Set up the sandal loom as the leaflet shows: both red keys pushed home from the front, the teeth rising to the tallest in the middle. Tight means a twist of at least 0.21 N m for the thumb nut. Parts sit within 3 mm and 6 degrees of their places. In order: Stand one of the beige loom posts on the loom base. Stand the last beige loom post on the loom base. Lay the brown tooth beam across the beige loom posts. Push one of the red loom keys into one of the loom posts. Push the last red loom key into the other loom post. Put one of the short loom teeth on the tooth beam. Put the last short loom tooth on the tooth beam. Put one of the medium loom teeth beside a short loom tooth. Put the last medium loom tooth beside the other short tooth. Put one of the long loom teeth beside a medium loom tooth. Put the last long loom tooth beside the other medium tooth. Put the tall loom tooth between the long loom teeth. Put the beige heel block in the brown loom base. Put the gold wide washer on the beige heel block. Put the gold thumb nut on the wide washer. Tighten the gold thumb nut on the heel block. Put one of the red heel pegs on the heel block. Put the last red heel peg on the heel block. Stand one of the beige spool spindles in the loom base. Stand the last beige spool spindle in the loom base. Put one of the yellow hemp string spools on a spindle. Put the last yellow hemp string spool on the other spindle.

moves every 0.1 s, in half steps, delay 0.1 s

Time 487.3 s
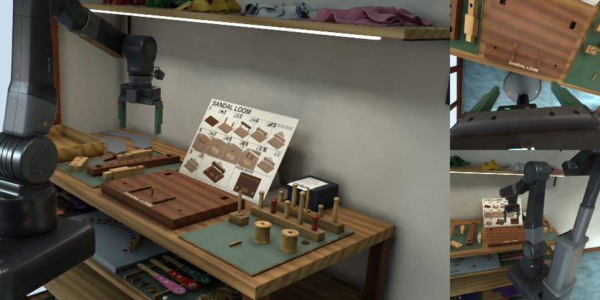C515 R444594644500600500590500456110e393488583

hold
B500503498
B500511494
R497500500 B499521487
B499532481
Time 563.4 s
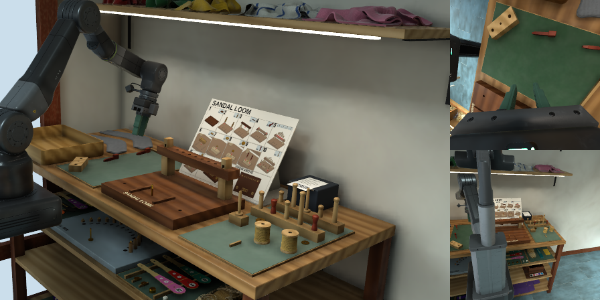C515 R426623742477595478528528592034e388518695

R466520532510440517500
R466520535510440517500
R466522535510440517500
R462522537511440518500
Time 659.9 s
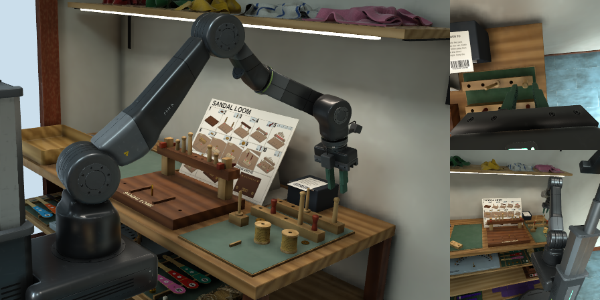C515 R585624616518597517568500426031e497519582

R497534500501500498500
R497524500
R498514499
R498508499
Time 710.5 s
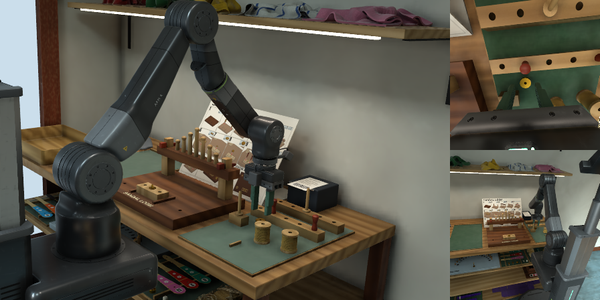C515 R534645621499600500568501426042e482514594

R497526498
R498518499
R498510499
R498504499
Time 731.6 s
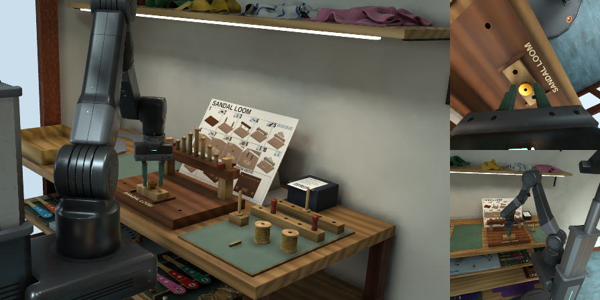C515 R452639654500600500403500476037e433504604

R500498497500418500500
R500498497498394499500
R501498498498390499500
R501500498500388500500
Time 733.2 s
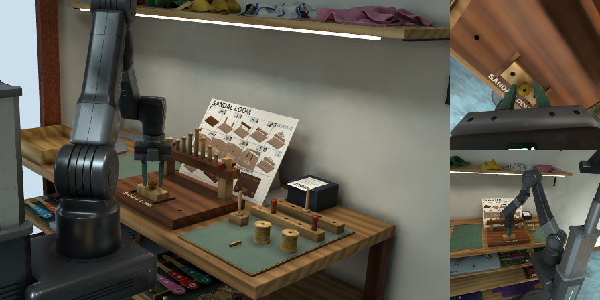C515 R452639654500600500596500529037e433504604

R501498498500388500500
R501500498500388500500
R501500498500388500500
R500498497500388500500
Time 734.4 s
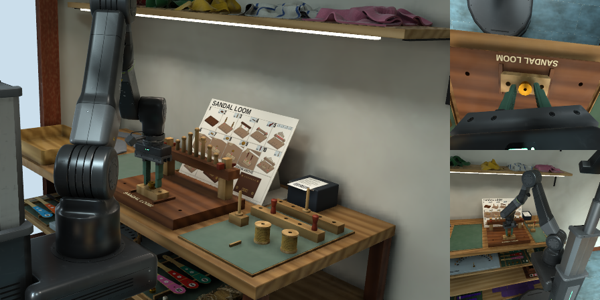C515 R452639653500600500417500556037e433504604

R501500498500494500500
hold
R500498497500500500483
hold
hold
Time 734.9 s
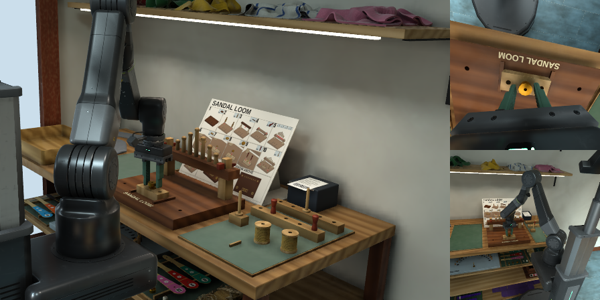C515 R452639654500600500414500552037e433504604

hold
R502498497500504500500
R501498498500536500500
R501498498500576500493
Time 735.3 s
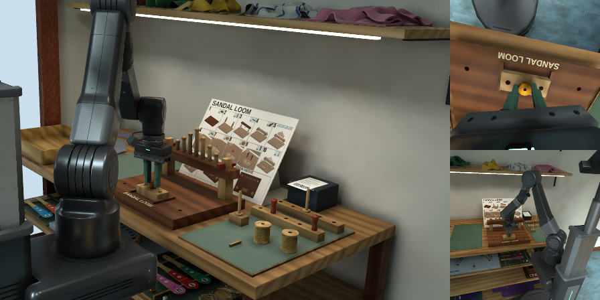C515 R452639654500600500415500552026e433504604

R501498498501600498500
R501498498501606498504
R501498498502606501500
R501498498502606501500
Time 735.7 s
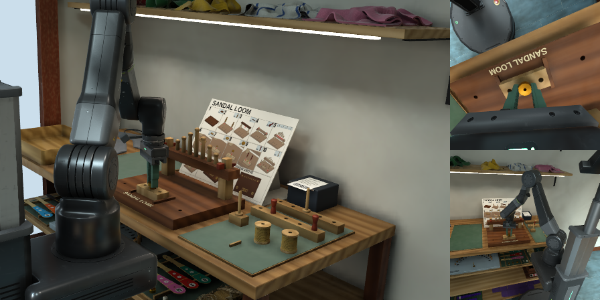C515 R452639654500600500465500594025e433504604

R501498498502606501500
R501498498501606498500
R500498500501606498500
R500498500503606500500
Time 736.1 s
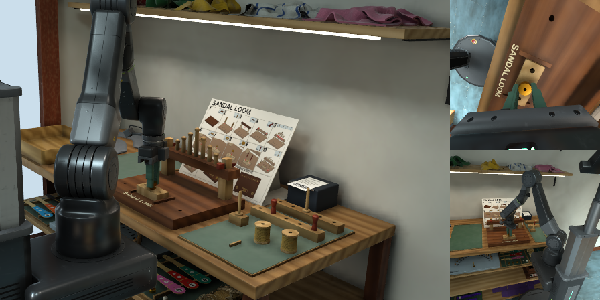C515 R452639653500600500541500591026e433504604

R500498500503606500500
R502498501502606501500
R502498501500606500500
R502498501501604498500
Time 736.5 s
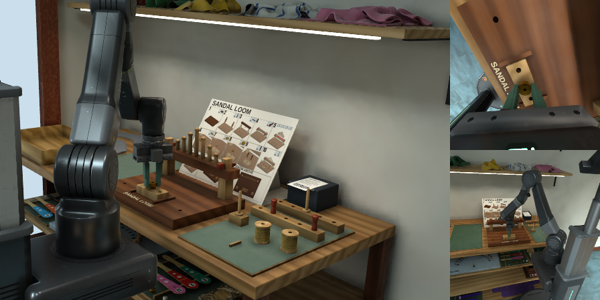C515 R452639653500600500594500535025e433504604

R502498501503604500500
R502498501503606500500
R503498500501606498500
R504498501501606498500
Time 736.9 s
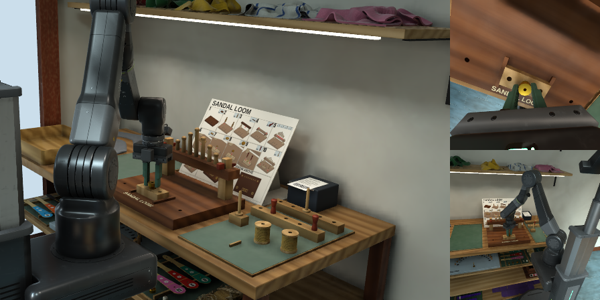C515 R452639653500600500591500459025e433504604

R504498501501606498500
R504496501501606498500
R504496501501606498500
R504496501501606498500
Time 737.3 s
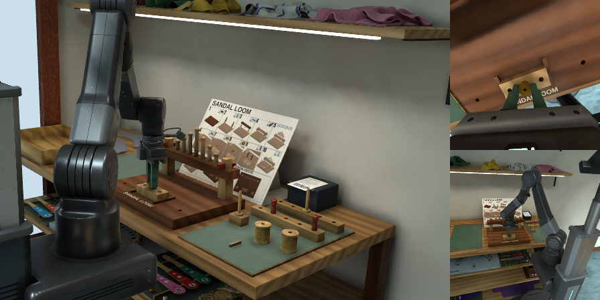C515 R452639653500600500535500406025e433504604

R504496498501606498500
R504496498501606498500
R504496498501606498500
R504496498501606498500
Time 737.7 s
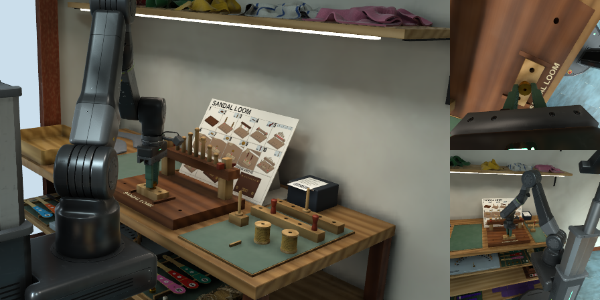C515 R452639654500600500459500409025e433504604

R504496498501606498500
R504496498500602500500
R504496498500570500500
R502496497501530498500
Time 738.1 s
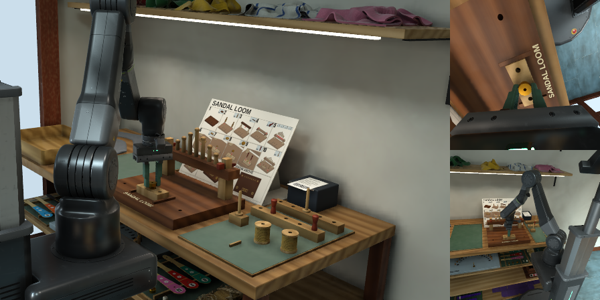C515 R452639654500600500407500464025e433504604

hold
hold
R500498497500500500500
hold
hold
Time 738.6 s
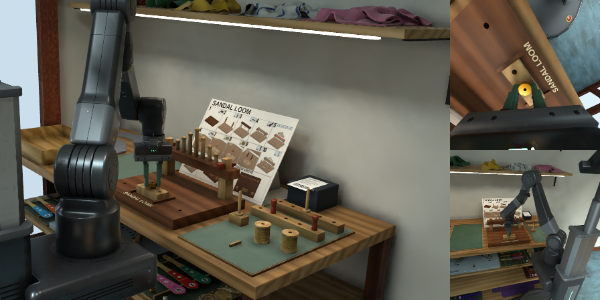C515 R452639654500600500403500477025e433504604

hold
R500498497500500500511
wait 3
R501498498500498500500
R502498497500468500500
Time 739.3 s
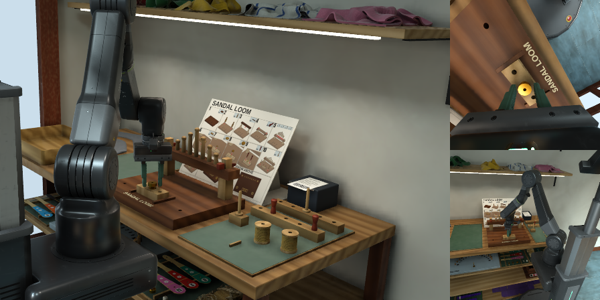C515 R452639654500600500403500477036e433504604

R502498497500426500500
R502498497500398500500
R501498498500388500500
R501498498500388500500
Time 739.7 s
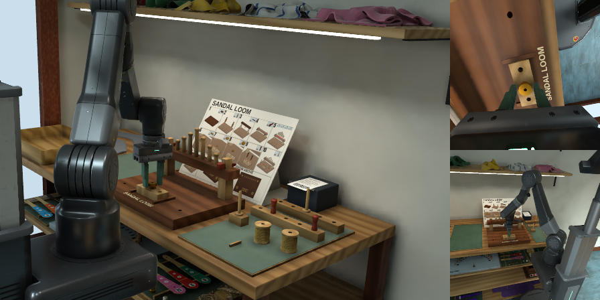C515 R452639654500600500423500436036e433504604

R500498497500388500500
R500498497500388500500
R500498497500388500500
R501498498500388500500
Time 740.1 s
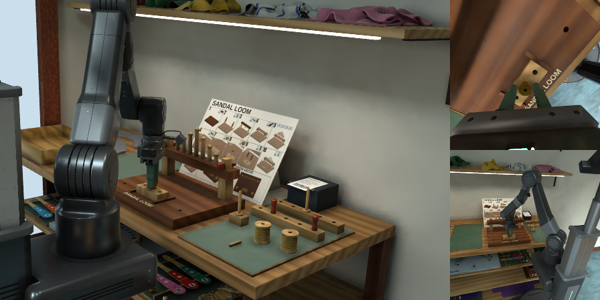C515 R452639654500600500495500400036e433504604

R501498498500388500500
R501500498500388500500
R500500497500388500500
R500498497500388500500
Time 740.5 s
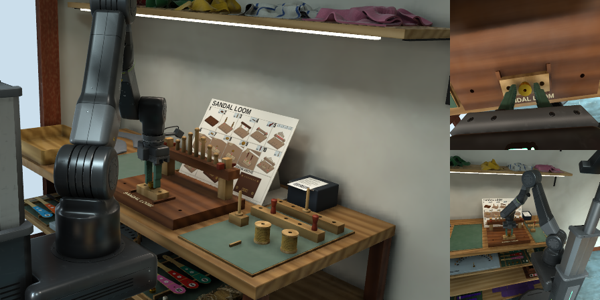C515 R452639654500600500571500429036e433504604

R500498497500388500500
R501498498500388500500
R501498498500388500500
R500498497500388500500
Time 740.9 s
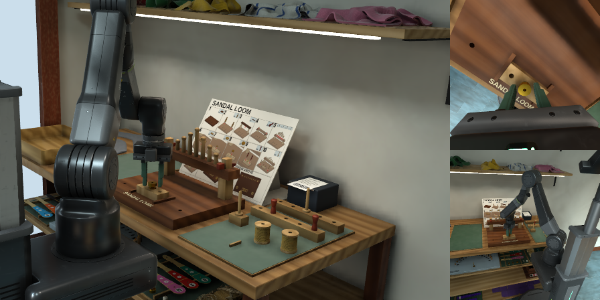C515 R452639654500600500600500505036e433504604

R500498497500386500500
R500500497501386498500
R501500498501388498500
R501498498500388500500
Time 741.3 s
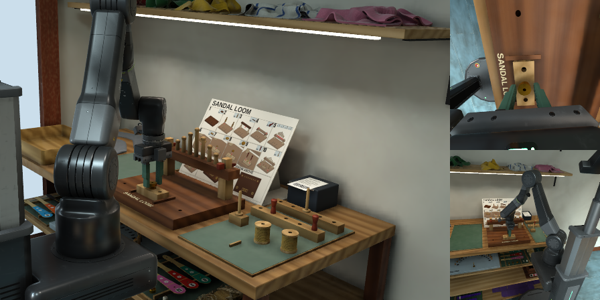C515 R452639654500600500563500578036e433504604

R501498498500388500500
R500498497500388500500
R500498497500388500500
R500498497500388500500
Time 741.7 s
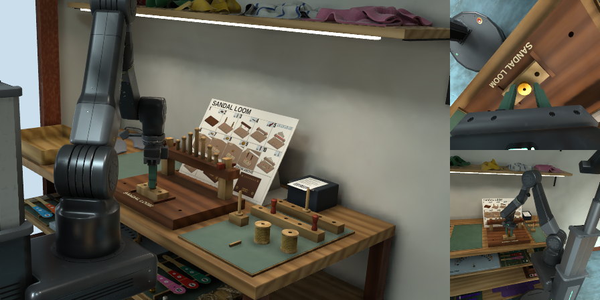C515 R452639654500600500485500599036e433504604

R501500498500388500500
R501500498500412500500
R501500498500446500500
R500500497500474500500
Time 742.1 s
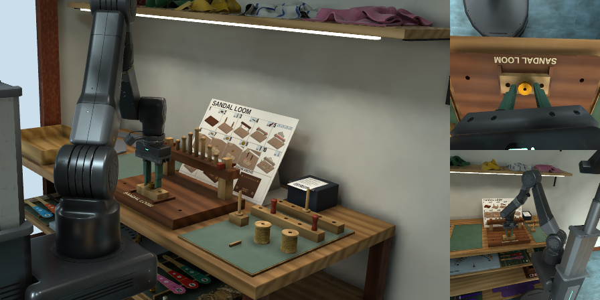C515 R452639654500600500421500561036e433504604

hold
hold
R500498497500502500481
hold
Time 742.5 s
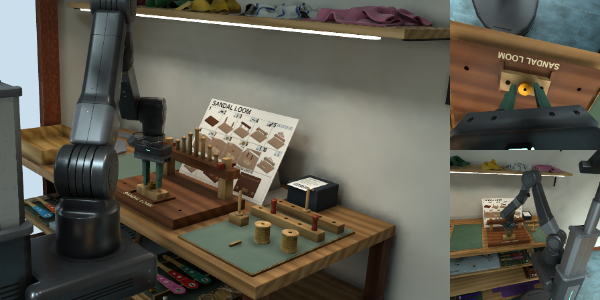C515 R452639654500600500414500551036e433505605

hold
hold
hold
R501498498501526498491
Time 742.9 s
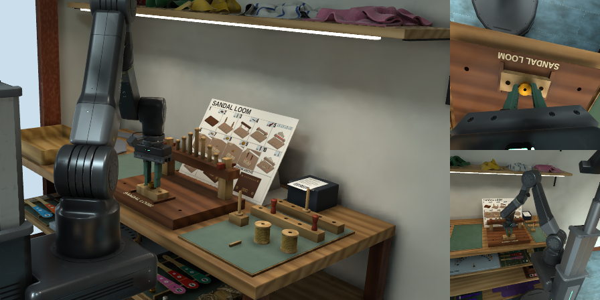C515 R452639654500600500415500552025e433505605

R501498498503568500500
R501498498502598501500
R501498498500606500500
R501498498500606500500
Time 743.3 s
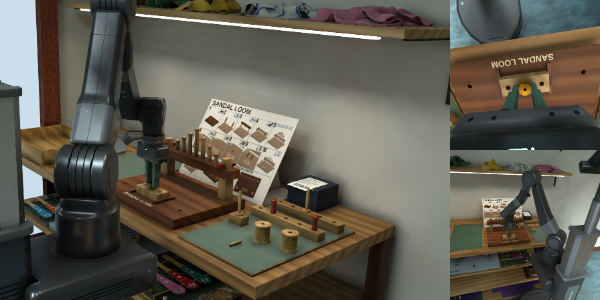C515 R452639654500600500444500583025e433504604

R501498498500606500500
R501498498500606500500
R501498498500606500500
R501498498501606498500
